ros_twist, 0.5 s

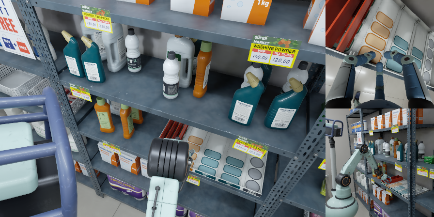R 588 99 82, 67 -6 -74, -4 -100 5, 24, tips 0 -20 147, 17 10 147, -17 10 146. Base. Camera -85 -71 1071, 66 30 -69, 41 -91 0

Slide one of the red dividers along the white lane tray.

twist: {linear: {x: 0.192, y: 0.133, z: 0.005}, angular: {x: 0.04, y: -0.32, z: 0.05}}
gripper: {position: 0.024}
thumb: {thumb_x: 0.000, thumb_y: 0.000, thumb_z: 0.000}
index: {index_x: 0.000, index_y: 0.000, index_z: 0.000}
middle: {middle_x: 0.000, middle_y: 0.000, middle_z: 0.000}
cmd_vel: {linear: {x: 0.000, y: 0.000}, angular: {z: 0.000}}
